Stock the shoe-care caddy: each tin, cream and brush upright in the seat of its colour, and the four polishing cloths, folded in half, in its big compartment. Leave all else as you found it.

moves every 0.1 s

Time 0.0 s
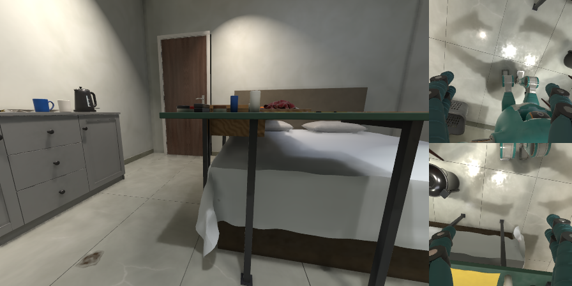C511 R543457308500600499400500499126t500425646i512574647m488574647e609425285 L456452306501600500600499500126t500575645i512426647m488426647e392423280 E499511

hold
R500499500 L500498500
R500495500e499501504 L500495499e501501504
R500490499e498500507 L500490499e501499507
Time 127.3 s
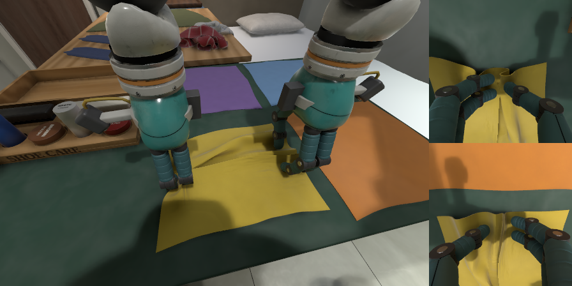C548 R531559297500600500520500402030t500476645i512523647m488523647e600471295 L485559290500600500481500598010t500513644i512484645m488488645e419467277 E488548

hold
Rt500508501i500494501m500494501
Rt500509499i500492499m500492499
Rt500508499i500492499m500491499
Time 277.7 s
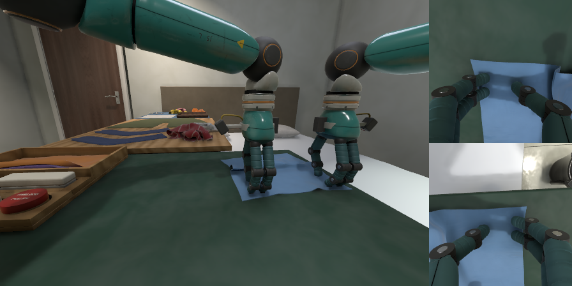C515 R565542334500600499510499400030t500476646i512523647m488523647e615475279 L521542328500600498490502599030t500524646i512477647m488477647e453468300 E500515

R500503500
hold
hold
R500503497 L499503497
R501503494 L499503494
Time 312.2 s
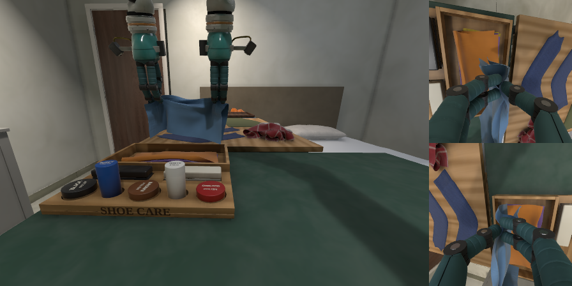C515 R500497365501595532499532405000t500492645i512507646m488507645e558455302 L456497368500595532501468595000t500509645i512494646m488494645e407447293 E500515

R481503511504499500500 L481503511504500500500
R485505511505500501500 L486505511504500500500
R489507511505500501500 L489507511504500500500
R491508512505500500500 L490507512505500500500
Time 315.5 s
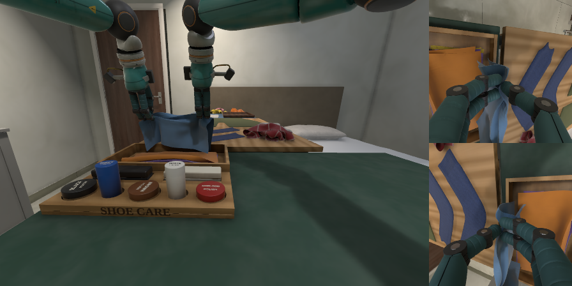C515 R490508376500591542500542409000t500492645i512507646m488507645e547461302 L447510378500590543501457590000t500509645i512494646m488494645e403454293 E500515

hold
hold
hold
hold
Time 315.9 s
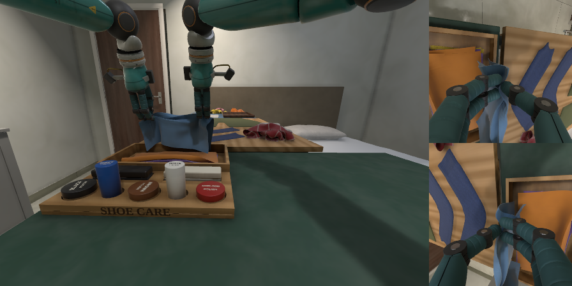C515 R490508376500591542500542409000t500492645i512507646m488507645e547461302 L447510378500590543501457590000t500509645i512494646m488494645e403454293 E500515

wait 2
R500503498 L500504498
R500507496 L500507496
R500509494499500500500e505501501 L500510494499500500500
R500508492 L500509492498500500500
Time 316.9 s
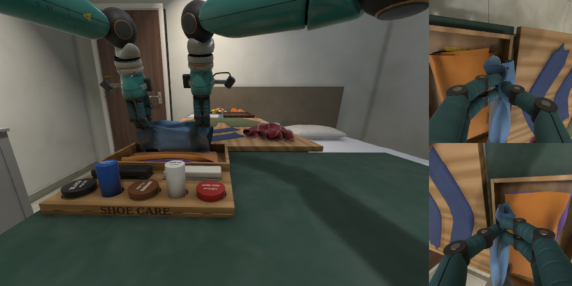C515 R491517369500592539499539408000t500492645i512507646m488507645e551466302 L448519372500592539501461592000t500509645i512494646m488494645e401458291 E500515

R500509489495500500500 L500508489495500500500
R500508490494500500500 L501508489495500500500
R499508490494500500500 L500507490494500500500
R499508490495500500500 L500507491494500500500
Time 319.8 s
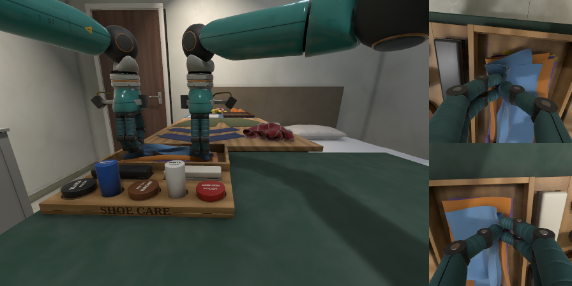C515 R491532350500600507499507400000t500492645i512507646m488507645e552474302 L448532352500600507501493600000t500509645i512494646m488494645e400462292 E500515

R501492508504500500500 L501493508504500500500
R502488511505500500500 L502489511505500500500
R503487512506500500500 L502488513506500500500
R503486513507500500500 L502488514507500500500
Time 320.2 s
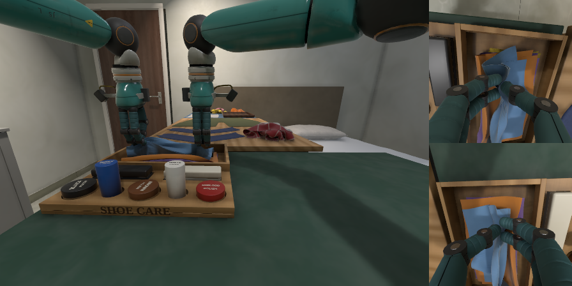C515 R492527355500599515499515401000t500492645i512507646m488506645e552472302 L448527357500599515501485599000t500509645i512494646m488494645e401461292 E500515

R503486514507500500500 L502488513507500500500
R502487513507500500500 L502487513507500500500
R502487513506500500500 L502487513506500500500
R502486513506500500500 L501487513506500500500
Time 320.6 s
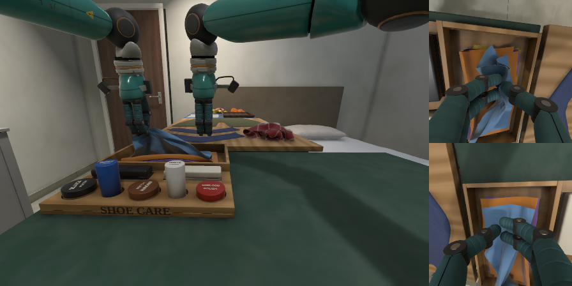C515 R493521361500597524499524403000t500492645i512507646m488506645e553469302 L449522363500597524501476597000t500509645i512494646m488494645e402459292 E500515

R501485513506500500500e499488500 L501487513506500500500
R500486513505500500500 L500487513506500500500
R500486513505500500500 L500487513505500500500
R500486513506500500500 L500487513505500500500
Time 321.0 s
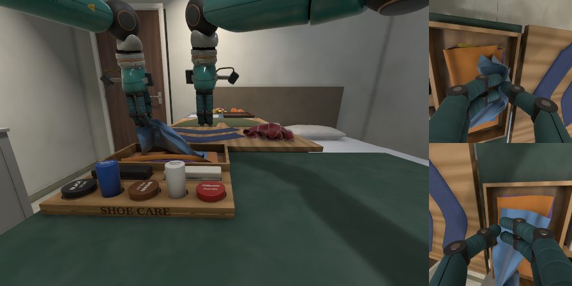C515 R492512367500595532500532405000t500492645i512507646m488506645e551462303 L448513370500595532501468595000t500509645i512494646m488494645e402454293 E500515

R500486513506500500500 L500487513505500500500
R500487513505500500500 L500488513505500500500
R500489512504500500500 L501489513505500500500
R500493512503500500500 L501493512504500500500
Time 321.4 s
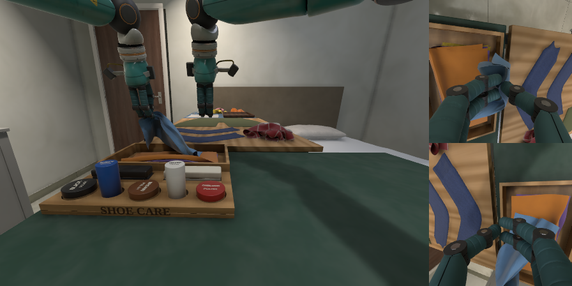C515 R492507373500592538499538408000t500492645i512507646m488506645e549459302 L448508375500592539501461592000t500509645i512494646m488494645e403453293 E500515

R500497511503500500500 L500498512503500500500
R500500511 L500501513502500500500e507500503
R500501512502500500500 L500502513502500500500e508500504
R500501511502500500500 L500501512
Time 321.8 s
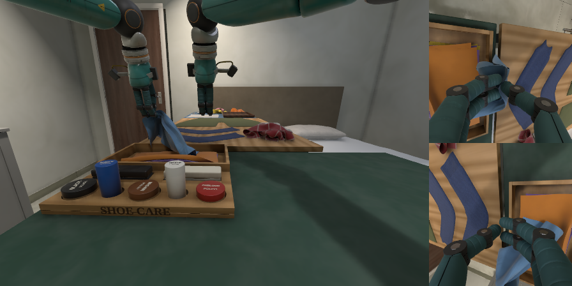C515 R493509377500591541499541409000t500492645i512507646m488506645e547462301 L450511380500591542501458591000t500509645i512494646m488494645e407456294 E500515

R500501509 L500502509501500500500
R500500505501500500500 L500500505
hold
L500500500
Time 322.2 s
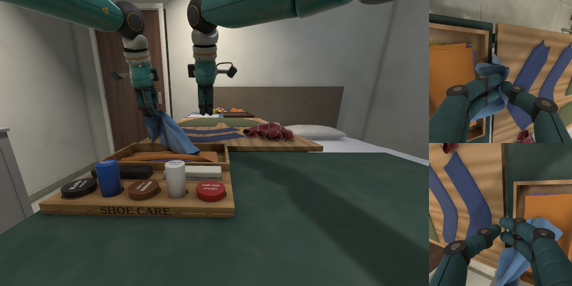C515 R494509379500591542499542409000t500492645i512507646m488506645e545462301 L449511382500591542501458591000t500509645i512494646m488494645e409457295 E500515

hold
hold
hold
hold
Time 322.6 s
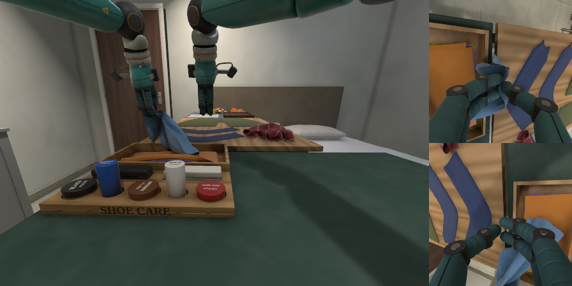C515 R494509379500591542499542409000t500492645i512507646m488506645e545462301 L450511382500591542501458591000t500509645i512494646m488494645e409457295 E500515

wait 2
Rt500497501i500503501m500503501
R501501498500502501500t500489501i500511501m500511501 L500498498
R501501495501504502500t500481501i500520501m500520501 L501496496
R502501492501505502500t500475500i500525500m500523501 L502493494
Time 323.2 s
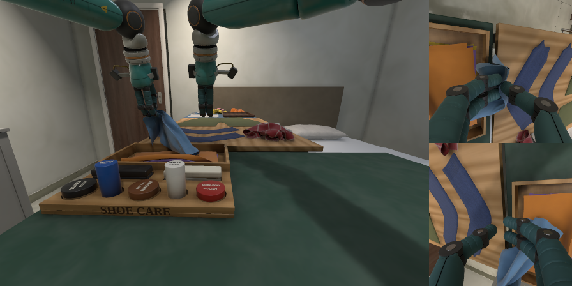C515 R494510378500590543496543410015t500483646i512515647m488515646e547463301 L450511381500591542501458591000t500509645i512494646m488494645e408456295 E500515

R503501491501506503500t500480500i500520500m500520501 L503492492499500500500
R503501491501507504500m500513500 L503492491
R503501490501507504500 L503492491499500500500
R503501490501507503500 L502492491499500500500
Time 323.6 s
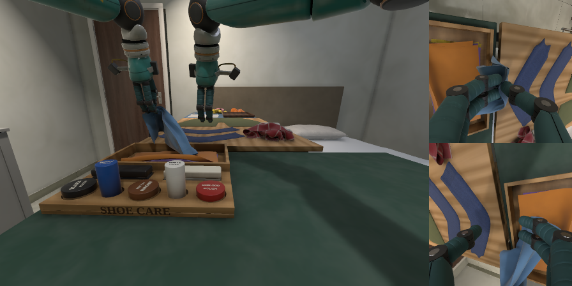C515 R495510374500590544485544411054t500464646i512534647m488535647e553464302 L451507378500591541501459591000t500509645i512494646m488494645e407454294 E500515

R504501490502507503500 L503492491
R503501490502507503500 L503492491499500500500
R503502490501507504500 L503492491498500500500
R502502491501507504500 L502492491
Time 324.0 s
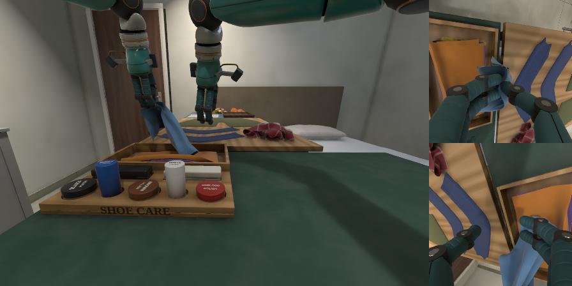C515 R496511370500589547474545415055t500463646i512535647m488536647e559465302 L452504374500592540501460592000t500509645i512494646m488494645e405452293 E500515

R502502491501507504500 L503493492
R500502490501506504500e507499500 L503493492499500500500
R500503490501506503500 L503494491
R499503490501507503500 L503494491499500500500
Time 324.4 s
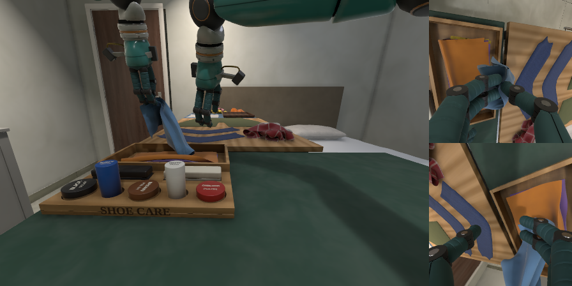C515 R495509367500588548463545418055t500463646i512535647m488536647e561462303 L452498371500592539501461592000t500509645i512494646m488494645e403447292 E500515

R499504490501507504500 L503495491498500500500
R499503491501507504500 L503494491
R499503491501507504500 L504494491
R498503490502506504500 L504494492499500500500
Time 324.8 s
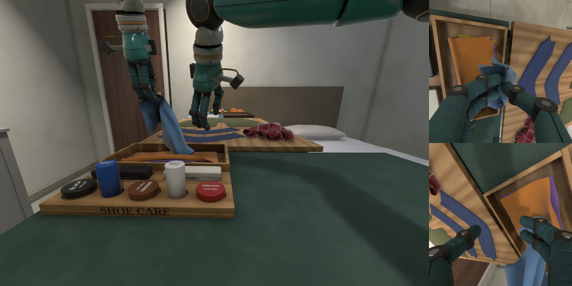C515 R495510362500587550453544424055t500463646i512535647m488536647e563464303 L454496367500593537501463593000t500509645i512494646m488494645e402446291 E500515

R499503490502506504500 L503494492
R499503491501507504500 L503494491499500500500
R499503491501507504500 L503494491499500500500
R498503490501506504500 L503494492498500500500
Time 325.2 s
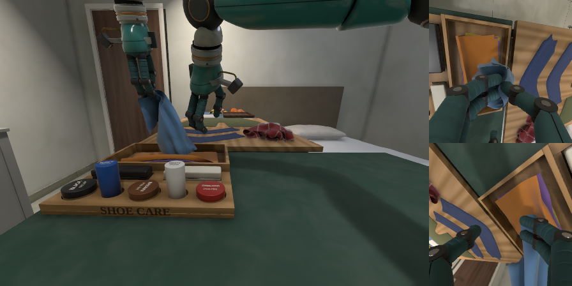C515 R494512358500586552443542430055t500463646i512535647m488536647e565466302 L455493363500593536500464593000t500509645i512494646m488494645e402444290 E500515

R499503491501506504500 L503495492
R499503493501505503500 L503496493
R499503494501504502500 L502497495
L501498497
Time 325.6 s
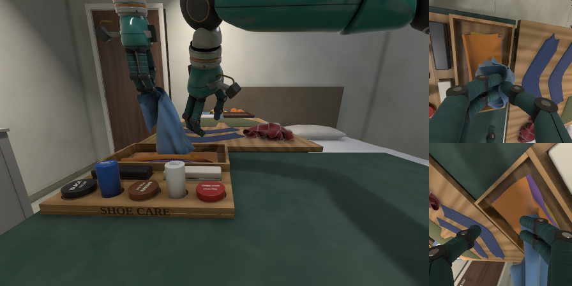C515 R494513355500585553436541435055t500463646i512535647m488536647e565467302 L456492361500594535501465594000t500509645i512494646m488494645e402443290 E500515

hold
hold
hold
hold
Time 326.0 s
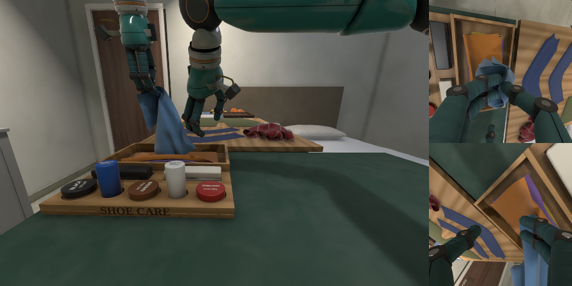C515 R494513355500585553435541436055t500463646i512535647m488536647e565467302 L456491360500594535501465594000t500509645i512494646m488494645e401443290 E500515

hold
hold
R500500497 L501495502
R500500494 L501490504
R500500492501500500500 L501485506501500500500
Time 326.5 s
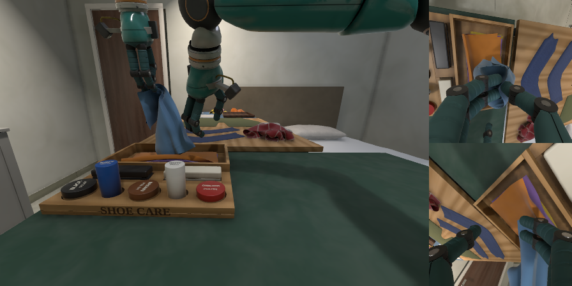C515 R494513354500585553435541435055t500463646i512535647m488536647e566467302 L457489361500594534501466594000t500509645i512494646m488494645e403442290 E500515

R500501491502500500500 L501484506
R500501490502500500500 L502483506501500500500
R500501490 L502483506501500500500
R500500491502500500500 L502483507501500500500
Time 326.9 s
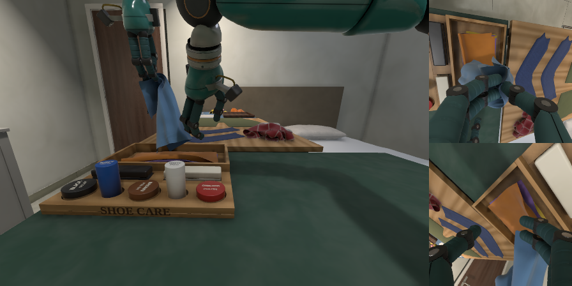C515 R494513349500583555435542436055t500463646i512535647m488536647e567468302 L457482364500593536501464593000t500509645i512494646m488494645e405440291 E500515

R500501491 L502484507502500500500
R500501492501500500500 L501487505
R500501494 L501490504
R500500497 L501494502
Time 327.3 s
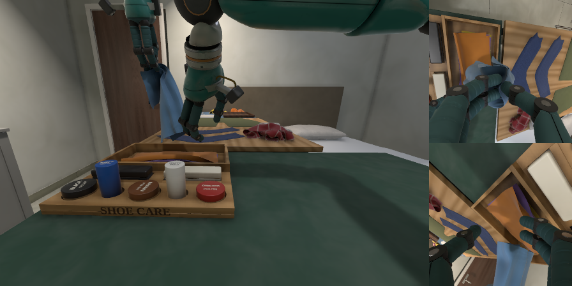C515 R494513346500582557435544437055t500463646i512535647m488536647e568468302 L458476366500593537501463593000t500509645i512494646m488494645e408438291 E500515

L500497501
hold
hold
hold
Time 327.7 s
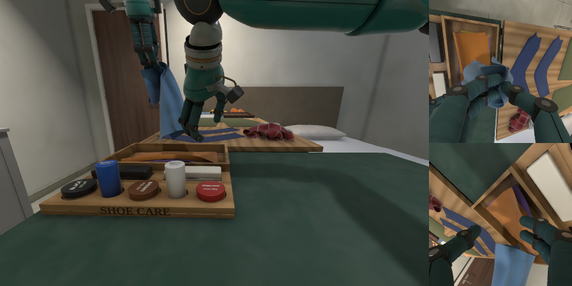C515 R494513346500582557435544437055t500463646i512535647m488536647e568468302 L458476366500593537501463593000t500509645i512494646m488494645e408437291 E500515

hold
hold
hold
hold
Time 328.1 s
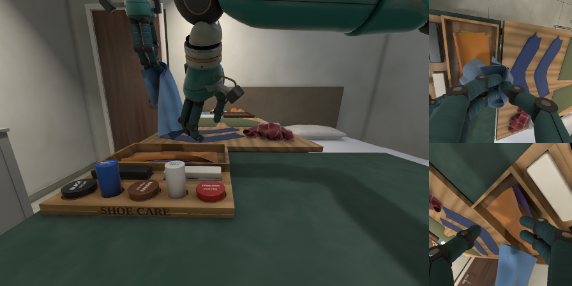C515 R494513346500582557435544437055t500463646i512535647m488536647e568468302 L458476366500593537501463593000t500509645i512494646m488494645e408437291 E500515

hold
hold
hold
hold
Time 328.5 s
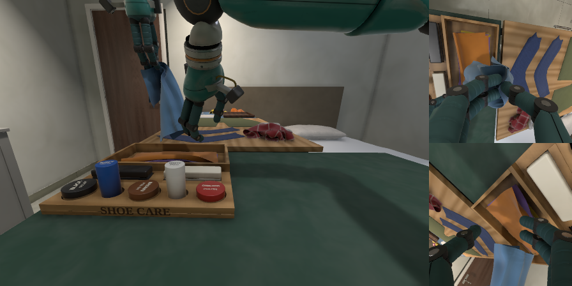C515 R494513346500582557435544437055t500463646i512535647m488536647e568468302 L458476366500593537500463593000t500509645i512494646m488494645e408437291 E500515

hold
hold
hold
hold
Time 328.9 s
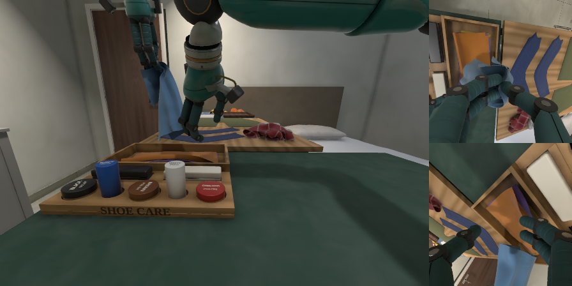C515 R494513346500582557435544437055t500463646i512535647m488536647e568468302 L458476366500593537500463593000t500509645i512494646m488494645e408437291 E500515

hold
hold
hold
hold
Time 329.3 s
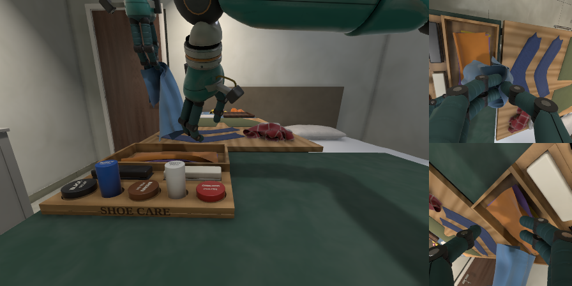C515 R494513346500582557435544437055t500463646i512535647m488536647e568468302 L458476366500593537500463593000t500509645i512494646m488494645e408437291 E500515

hold
hold
hold
hold
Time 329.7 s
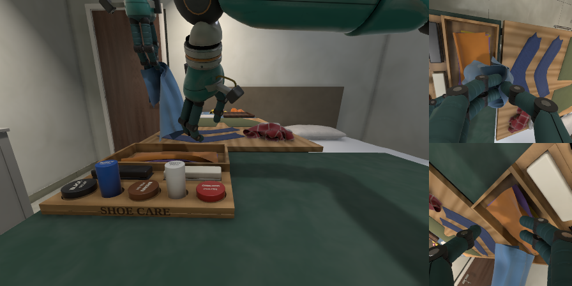C515 R494513346500582557435544437055t500463646i512535647m488536647e568468302 L458476366500593537500463593000t500509645i512494646m488494645e408437291 E500515

hold
hold
hold
hold
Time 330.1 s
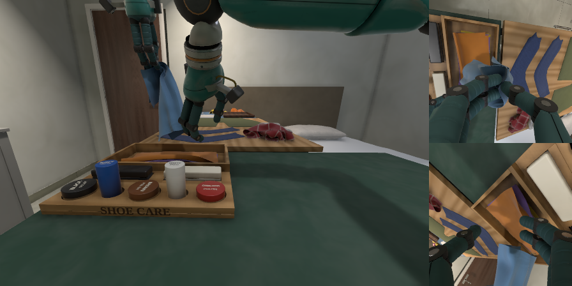C515 R494513346500582557435544437055t500463646i512535647m488536647e568468302 L458476366500593537500463593000t500509645i512494646m488494645e408437291 E500515

hold
hold
hold
hold
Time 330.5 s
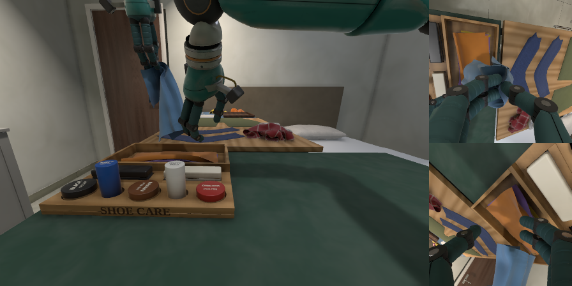C515 R494513346500582557435544437055t500463646i512535647m488536647e568468302 L458476366500593537500463593000t500509645i512494646m488494645e408437291 E500515

hold
hold
hold
R501499499500500501500t500505500i500495500m500495500 L501500499500498500500
R503498498500499502500 L503500499500496500500
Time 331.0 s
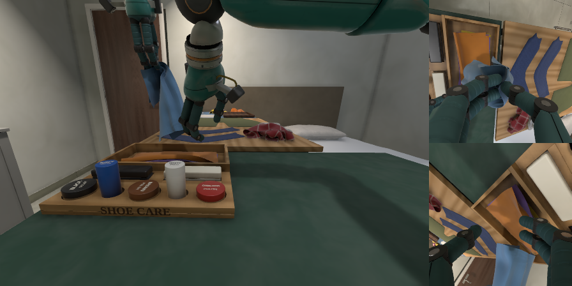C515 R494513346500582557435543437054t500464646i512534647m488535647e568468302 L458476366500593537499463593000t500509645i512494646m488494645e408437291 E500515

R505497497500497504500t500505500i500495500m500495500 L505499498499494499500
R507496497499497506500t500502500i500499500m500499500 L507499497499491499500
R508495497499496507500t500507499i500495499m500495499 L508499496499489500500
R508494497499496508500t500503500i500498500m500497500 L508500496499488500500
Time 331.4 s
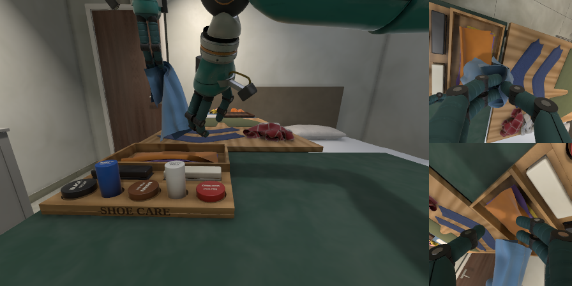C515 R497511344489582556435537433041t500471645i512529646m488529646e575469301 L461475365495593536486464592000t500509645i512494646m488494645e411436292 E500515

R508494496499496508500t500506499i500495499m500495499 L508499497499488499500
R508494496499496507500t500499500i500500501m500499500 L508499497498489499500e513493502
R508494496499496507500e522499492 L507499496498489500500e513493501
R508494497499496508500i500501500 L508499496499488500500
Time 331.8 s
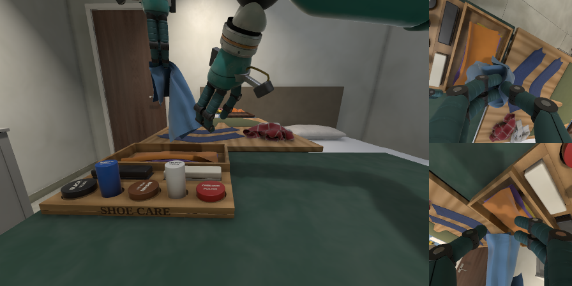C515 R500508343477581554435528429039t500472645i512528647m488527646e585470298 L464475363490594532470466589000t500509645i512494646m488494645e417434293 E500515

R508494497499495508500 L508498496499488499500
R508496496498495507500 L508500496499488499500
R508494496499496507500 L507499497499488500500
R508494496499496508500 L508499497499488500500
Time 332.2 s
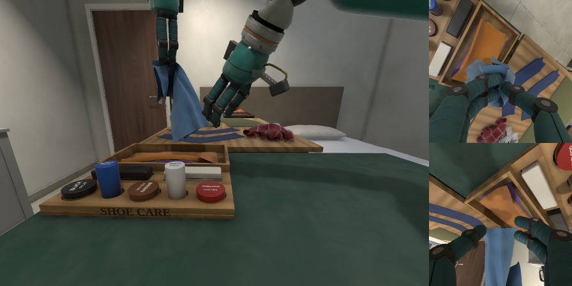C515 R503506341464579550437520425039t500471645i512528646m488527646e594471293 L467475362485595529454468583000t500509645i512494646m488494645e422433294 E500515

R508495496499496508500 L508499496498488500500
R508494497499496507500 L508499496499489499500
R508494497498496507500 L508499496499489499500
R507494497499495507500 L508499496499488499500
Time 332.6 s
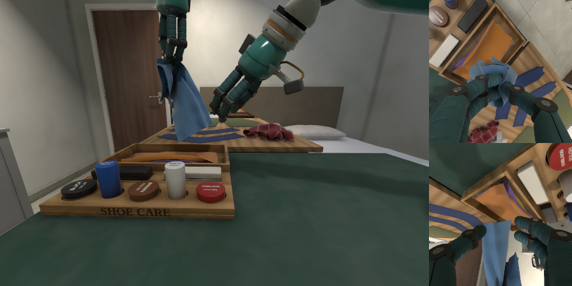C515 R505504340454576547439512421039t500471645i512528646m488527646e602472289 L470475360482595525442469575000t500509645i512494646m488494645e427433295 E500515

R508495496499495508500 L508499497498488500500
R508495496499496508500 L508499497498488500500
R508494496499496507500 L508499496499488499500
R507495496499496507500 L508499496499488499500
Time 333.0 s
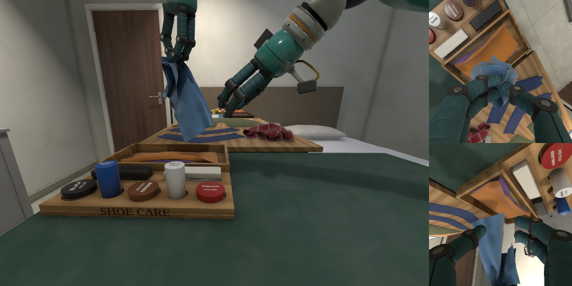C515 R509501338442570542444504417039t500471645i512528646m488527646e609473283 L474474358479596519427472562000t500509645i512494646m488494645e433433296 E500515

R506495497500496507500 L508499496499489499500
R505494498500497506500 L508500496499489500500
R503494498501498505500 L508500496500488499500
R501495498502498504500 L508500496500488499500
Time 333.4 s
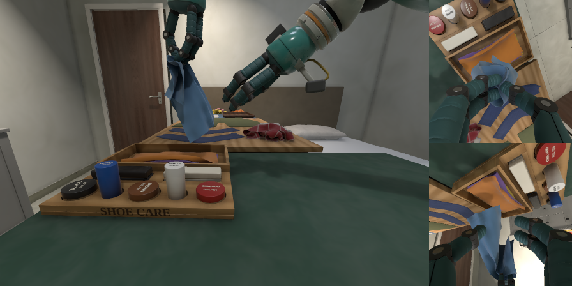C515 R510498337435564540447500415039t500471645i512528646m488527646e614474279 L477474356477596514417473549000t500509645i512494646m488494645e439433296 E500515

R500495497502498504500 L508500495500488499500
R500494497502499504500 L508500495500488499500
R500495498502499504500 L508500495500489499500
R501495498502498504500 L508500496499489498500e511494497
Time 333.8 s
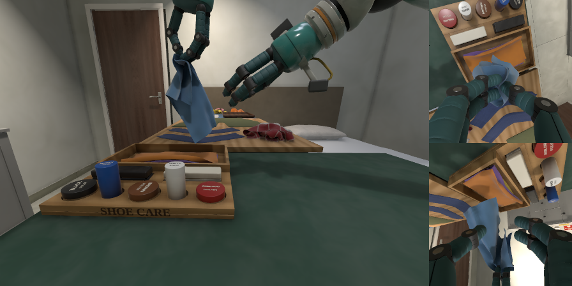C515 R510496336431560541449499414039t500471645i512528646m488527646e616475277 L480474354477597511410474536000t500509645i512494646m488494645e443433296 E500515

R501494498502498503500 L508500496499488498500
R501494497502499503500 L508499495500488499500
R500494498502499504500 L508499495500488499500
R500495498502498504500 L508500495500488498500
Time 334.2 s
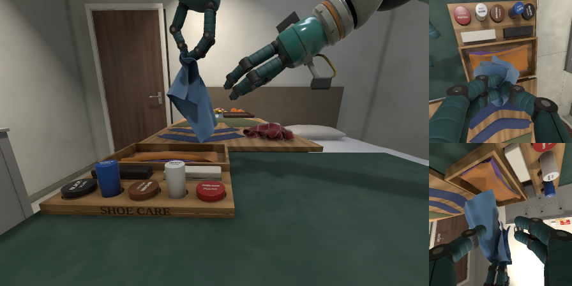C515 R511493335427555541451499413039t500471645i512528646m488527646e618475275 L484474352477597506405477520000t500509645i512494646m488494645e447431295 E500515

R500495498502498504500 L508500495500488498500
R500495498502498504500 L508500496500489499500
R501495498502498504500 L508500496500489499500
R501494497503499504500 L508500495499488499500
